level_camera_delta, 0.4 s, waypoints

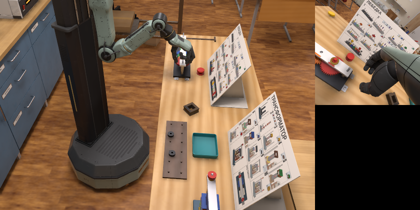R 146 911 1398, 0 100 1, 100 0 -3, 38, tips 20 28 149, 30 85 150, 8 85 150, -13 48 80. Base. Camera 1053, 1 66 75, 100 -2 0

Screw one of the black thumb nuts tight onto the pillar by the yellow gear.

R478521354499508500499t500500500i500500500m500500500r500500500 B500500500
